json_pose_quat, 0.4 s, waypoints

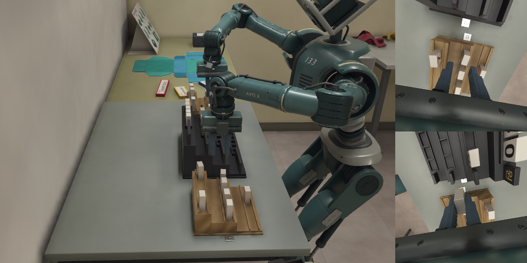R 428 -124 170, -1 0 -100, 100 2 -1, 15. L 433 299 156, 1 -1 -100, -100 3 -1, 30. Base. Camera 559 1371 758, -5 -89 -45, -100 5 2
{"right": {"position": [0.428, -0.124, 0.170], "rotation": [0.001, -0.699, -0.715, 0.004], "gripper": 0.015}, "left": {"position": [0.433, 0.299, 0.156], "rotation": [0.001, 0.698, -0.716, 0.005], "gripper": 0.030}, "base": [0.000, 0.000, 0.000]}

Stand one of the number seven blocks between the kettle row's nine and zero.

{"right": {"position": [0.464, -0.030, 0.174], "rotation": [0.002, -0.706, -0.708, 0.001], "gripper": 0.000}, "left": {"position": [0.417, 0.457, 0.119], "rotation": [-0.002, 0.693, -0.721, 0.002]}}
